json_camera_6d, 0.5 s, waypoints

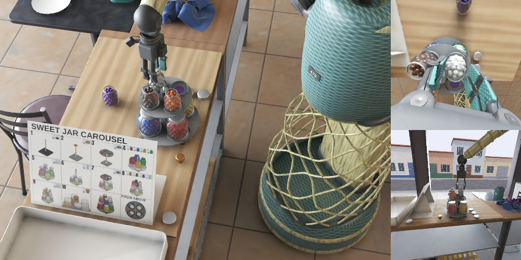R -138 -202 1826, 3 60 80, 46 -72 53, 51. Base. Camera 2388, -3 -60 -80
{"arm": {"position": [-0.138, -0.202, 1.826], "rotation": [-0.889, -0.350, 0.297, 0.458, -0.716, 0.527], "gripper": 0.051}, "base": [0.000, 0.000, 0.000]}

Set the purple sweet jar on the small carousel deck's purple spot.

{"arm": {"position": [-0.157, -0.220, 1.811], "rotation": [-0.889, -0.351, 0.296, 0.458, -0.716, 0.527], "gripper": 0.051}, "base": [0.000, 0.000, 0.000]}
